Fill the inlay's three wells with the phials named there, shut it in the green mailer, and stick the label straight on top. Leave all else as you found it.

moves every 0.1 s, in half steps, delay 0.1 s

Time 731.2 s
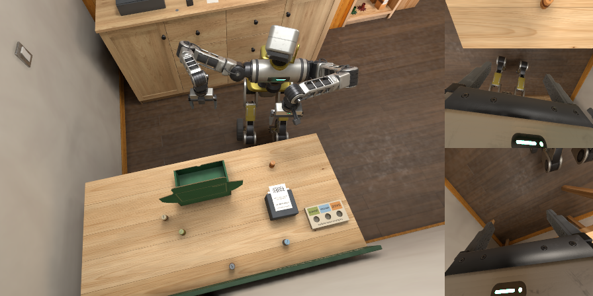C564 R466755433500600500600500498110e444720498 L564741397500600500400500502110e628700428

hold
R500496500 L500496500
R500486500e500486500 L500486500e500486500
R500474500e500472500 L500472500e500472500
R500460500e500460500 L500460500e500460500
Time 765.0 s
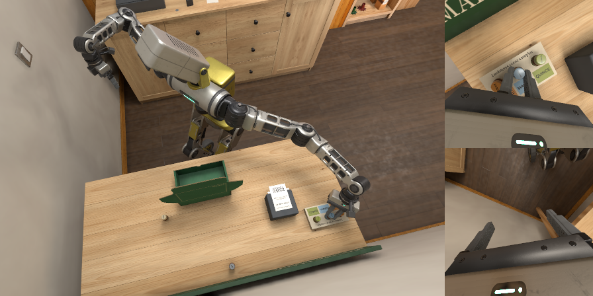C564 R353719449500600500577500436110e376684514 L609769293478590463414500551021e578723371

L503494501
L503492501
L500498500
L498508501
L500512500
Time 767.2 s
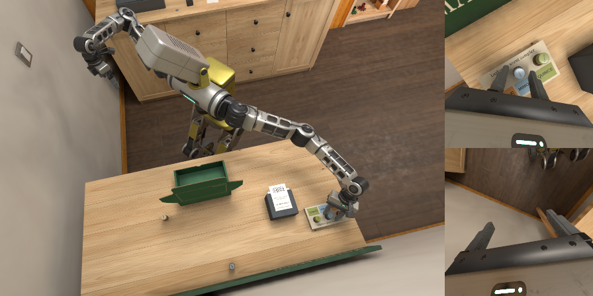C564 R353719449500600500577500436110e376684514 L609770293478590463414500551042e578724371

L498444501509516492508
L494462499516528488500
L493482500522538482519
L493496500522544479500
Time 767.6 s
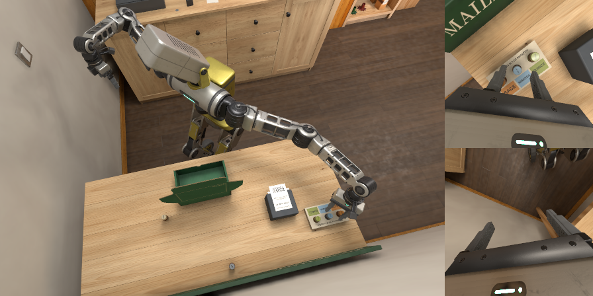C564 R353719449500600500577500436110e376684514 L608760293480594474423501563064e577717366

L496502500521546480523
L499504503519548481500
L500504504516548481516
L502504511511546479500
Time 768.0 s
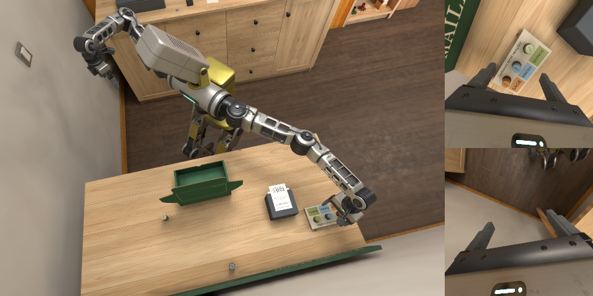C564 R353719449500600500577500436110e376684514 L608761293489599494449499586105e573712356

L504504514506546482500
L506514513503536489500
L502528508500522493500
L500526504500510496500
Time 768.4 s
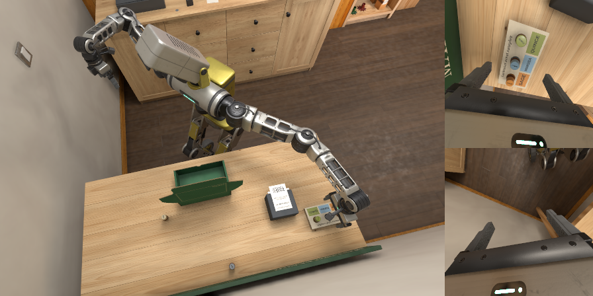C564 R353719449500600500577500436110e376684514 L608763296499600500476499597109e574712358

L499512503
hold
hold
hold
L502522499
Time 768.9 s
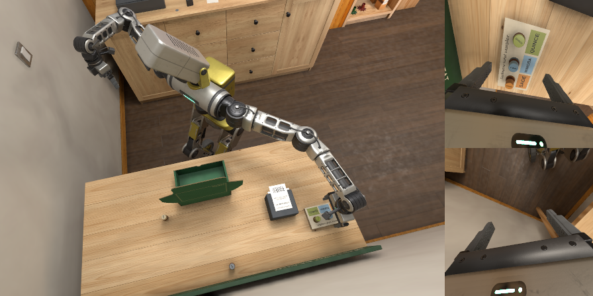C564 R353719449500600500577500436110e376684514 L608765296500600500479500598109e575713360

L502546499
L501556502
L501552502
L501548502
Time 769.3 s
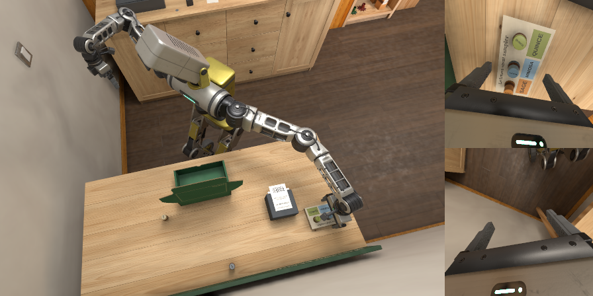C564 R353719449500600500577500436110e376684514 L608773296500600500479500598109e575714360

L499542498498502501494
L499526498
L500508500500500500494
hold
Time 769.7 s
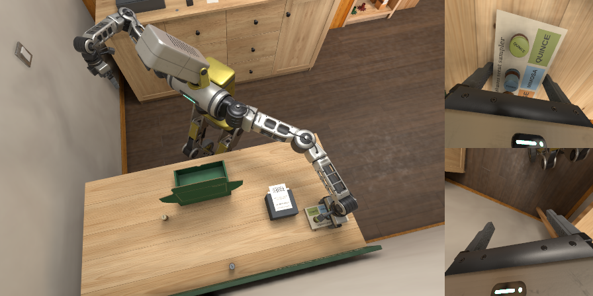C564 R353719449500600500577500436110e376684514 L608782296500600500479500598103e575717359

L500500500500500500494
hold
R499502498499500498500 L500496500
R498510489489502493500 L500476500
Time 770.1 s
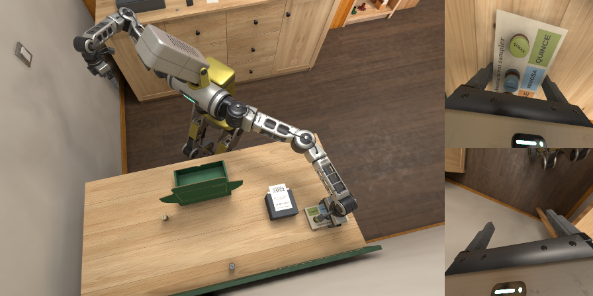C564 R353719449500600500577500436110e376684514 L608782296500600500479500598095e575716359

R495520477476502484500 L500452500500500500494
R493530462464502475500 L495432496
R493534443456500471494 L484426486
R496530420457498472500 L460430461
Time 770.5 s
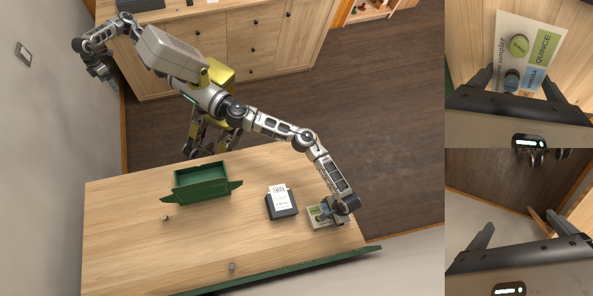C564 R352723444510598484575482437110e374692516 L608773296500600500479500598095e575714360

R498520405465496477494 L436442441500498500500
R501510406477494486500 L416458427
R502500419488494496494 L407470425
R504494422495494503500 L400480430
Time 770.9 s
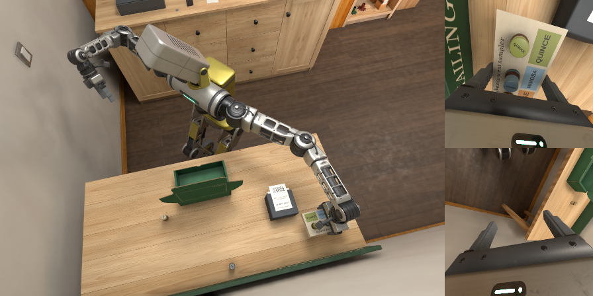C564 R352727426527588461572455447098e364707508 L596760285500600500478500598095e571711352

R503488414498494508494e444566375 L399486435
R504480396503494512500e452520365 L396490442
R503470386506494517494e462482369 L389490446
R501464380507494524500e472442374 L384490452
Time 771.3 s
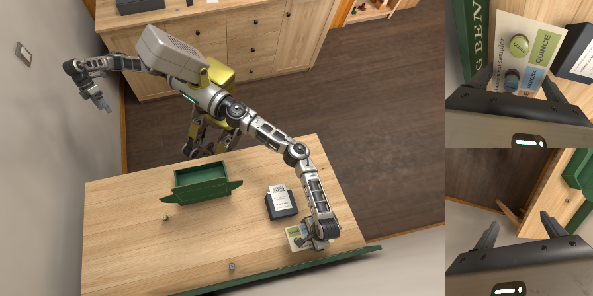C564 R353725408525589462576458451086e351723482 L575757271500600500478500598095e563711341

R498458382511494529494e485418387 L382492460e476500477
R493454382511496529500e500404392 L381492467e454500463
R492452383511498529494e515396399 L381490470e449494459
R491450381510500527500e533392400 L377488472
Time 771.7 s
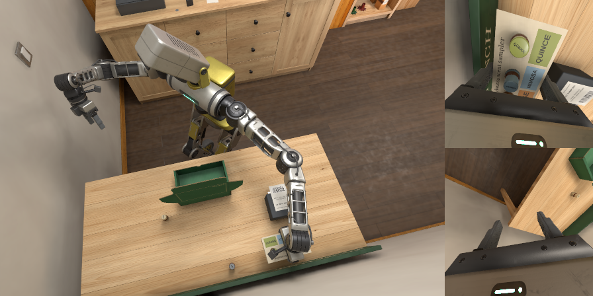C564 R353716382509595470584477451074e348708456 L550756262500600499478501598095e555710333

R490446384508500525494e549396397 L377486479
R489446390505500520500e562420394 L378484485
R491452398502500515494 L379480490
R494462414501500509500 L377476495
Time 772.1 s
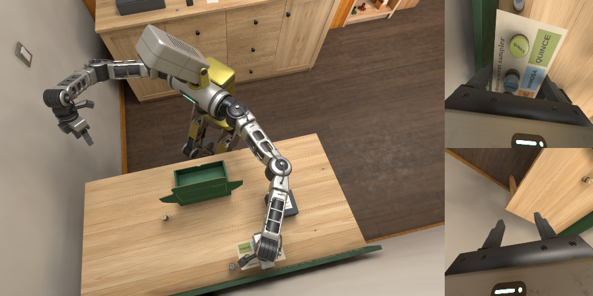C564 R351705358491597477587496450062e358687434 L524753257500600500478500598095e543709326

R495472435500500504494 L378472500
R496484463 L381468505500502500500
R498496485497500499494 L387466506
L405470506
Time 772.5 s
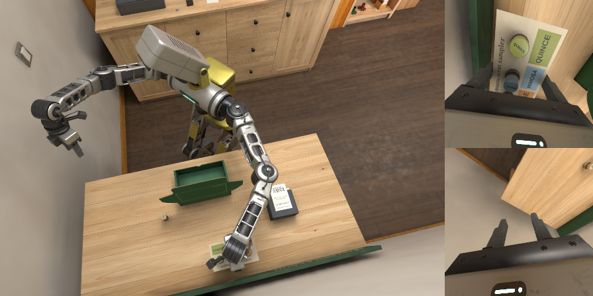C564 R351698344487597479587501450050e372680418 L498748256500600500478500598095e529707320

R498502501499500498494 L430478505
R500502500500498500500 L464488503
R500500500500498500494 L489496502
hold
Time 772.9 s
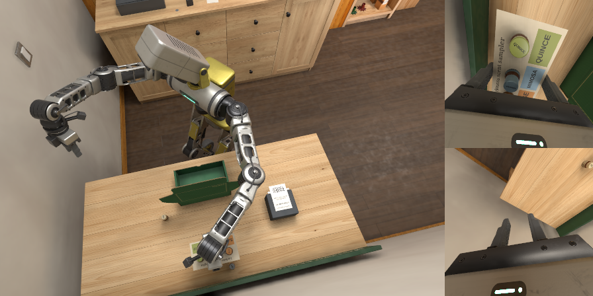C564 R350698344487597478587500450038e372680418 L483743257500600500479500598095e518705318

R500500500500500500494 L500500500
hold
B500500503
B500500509
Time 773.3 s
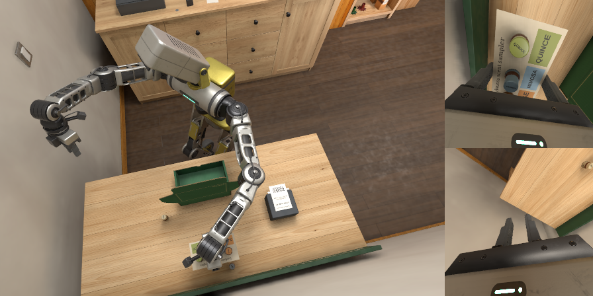C564 R350698344487597478587500450026e372680418 L482743257500600500479500598095e518705318

B500500516
B500500522
L503498501 B500500529
R502500499 B500500536
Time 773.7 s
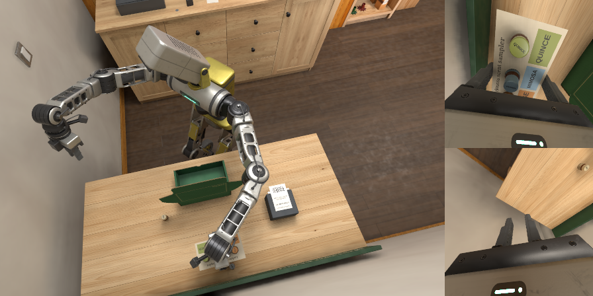C564 R354698339488597477589500454026e373680413 L490743258500600500475500597095e523705320

B500500542
B500500548
B500500553
L503498501 B500500558
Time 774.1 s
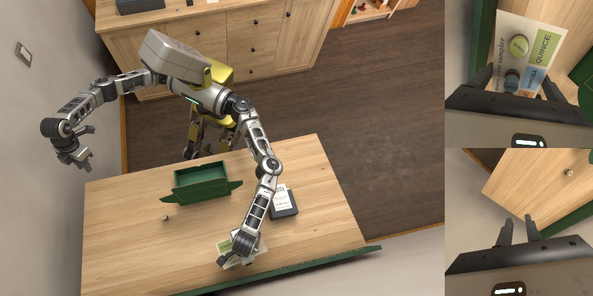C564 R367698325491597476594500465026e376680401 L512743261500600500463500593095e537705327

B500500563
R502498499 B500500568
B500500573
B500500576
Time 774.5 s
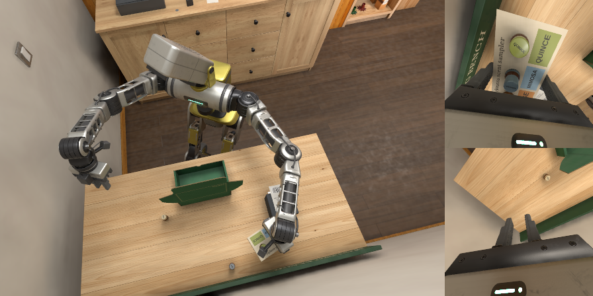C564 R389698307496597475599500483026e385680384 L543743271500600500447500585095e556705340

B500500579
L501500502 B500500581
B500500584
R501500502 B500500585
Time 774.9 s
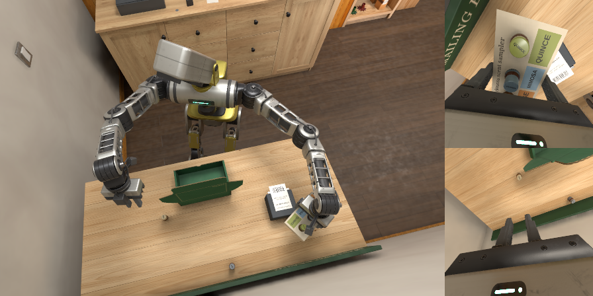C564 R422698292501597475600500506026e399680365 L580743292500600500429500570095e577705363

L500498500 B500500586
R500500500 B500500586
B500500586
B500500586
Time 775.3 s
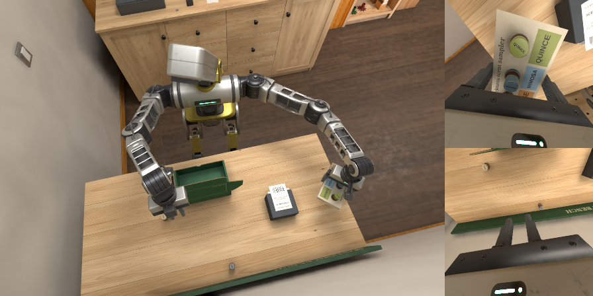C564 R460698283508597476595500531026e420680349 L613743324500600500413500550095e592705391

B500500585
B500500583
B500500580
B500500577
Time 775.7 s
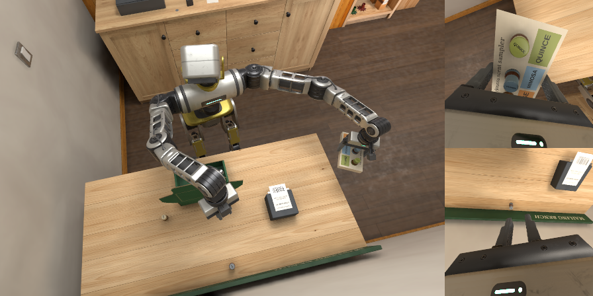C564 R499698285514597479584500554026e443680338 L636743363500600500404500527095e599705422

B500500574
B500500571
B500500566
L499498498 B500500561
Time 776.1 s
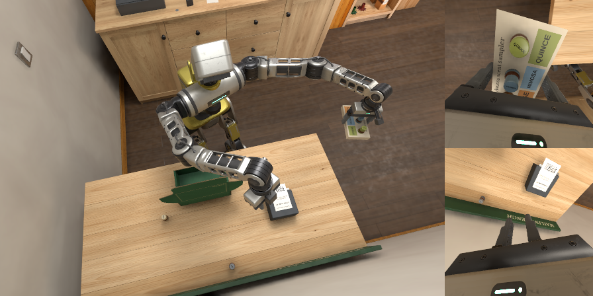C564 R531698295518597482570500571026e466680334 L649743401500600500400500505095e599705451

R497500499 B500500556
B500500551
B500500545
L499498498 B500500539
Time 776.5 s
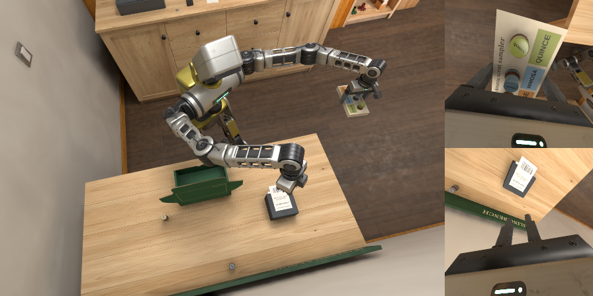C564 R554698307521597485557500582026e483680334 L652743431500600500401500488095e595705472

R499500498 B500500533
B500500526
B500500519
R497500499 B500500513
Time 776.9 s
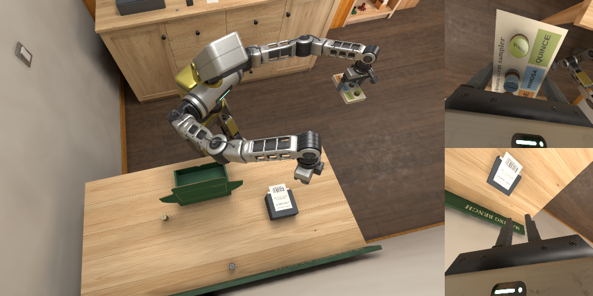C564 R567698315522597487548500588026e493680336 L652743449500600500403500478095e591705484

R496500498 L500498496
B494500501
B481500500
L498498504 B465500500
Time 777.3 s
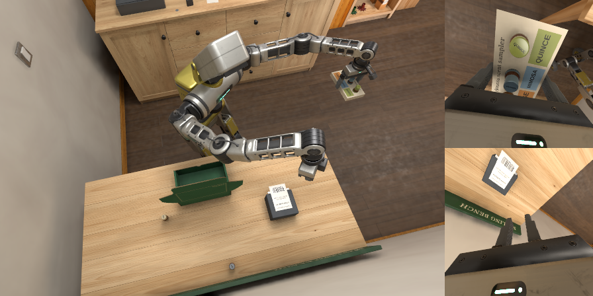C564 R569699318522597488546500589026e495680336 L651743453500600500403500475095e589705486

B451500500
B443500500
B441500500
B445500500
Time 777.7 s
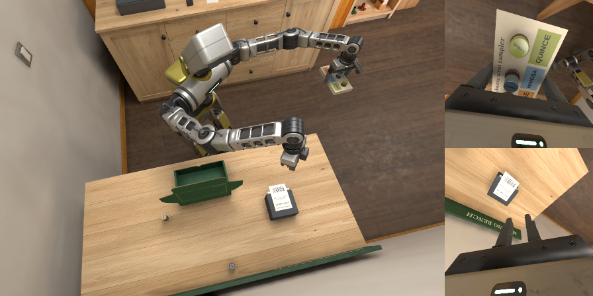C564 R554698329523597488546500589026e480680348 L636743464500600500403500475095e574705498

B453500500
B466500501
B482500500
B495500497
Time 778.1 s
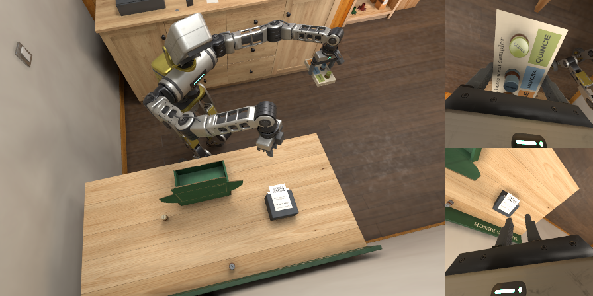C564 R538698342523597488546500589026e464680360 L620743477501600500403501475095e558705511

B501500489
B502500476
R497498499 L498496497 B501500463
R496498498 B500500452
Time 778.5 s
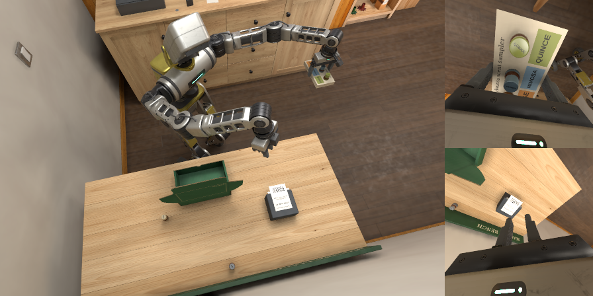C564 R534698339522597487549500587026e460680360 L620743472500600500402500478095e559705508

L500498496 B499500442
R497500499500502500500 B499500434
R497500499 B499500428
B500500424
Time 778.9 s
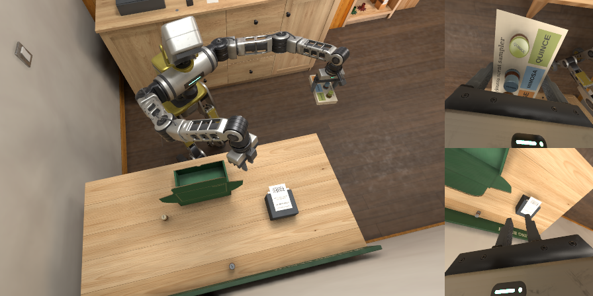C564 R512698326520597484563500578026e442680358 L619743442500600500400500495095e565705487

B500500422
L499498498 B500500422
B500500425
L500498500 B500500430
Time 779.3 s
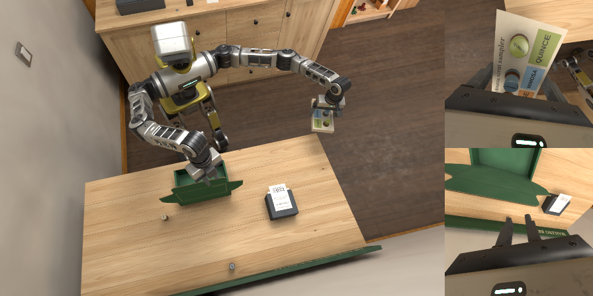C564 R479698313515597480579500561026e419680360 L610743402500600500402500518095e567705458

B500500437
B500500445
L501498502 B500500455
L502498503 B500500467
